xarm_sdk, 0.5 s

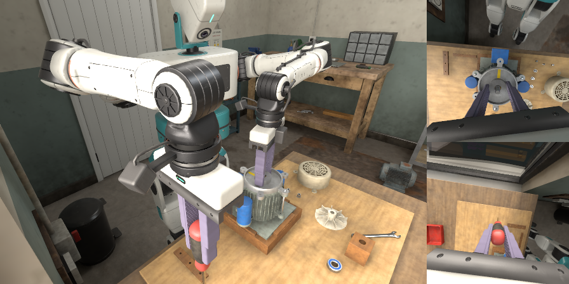R 583 -299 260, 0 0 -100, -98 -18 0, 28. L 436 -4 179, 0 0 -100, -40 92 0, 47. Base. Camera 808 -420 597, -73 49 -49, 57 82 -2
right.set_servo_cartesian([583.2, -298.8, 260.1, -180.0, 0.1, -79.7])
right.set_gripper_position(189)
left.set_servo_cartesian([436.3, -3.6, 179.1, -179.9, -0.1, -156.2])
left.set_gripper_position(310)
base.move(0.0, 0.0, 0.0)

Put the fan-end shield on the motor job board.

right.set_servo_cartesian([583.2, -298.7, 260.4, -180.0, 0.1, -79.7])
right.set_gripper_position(2)
left.set_servo_cartesian([436.6, -2.4, 236.0, -179.9, -0.1, -156.2])
left.set_gripper_position(244)
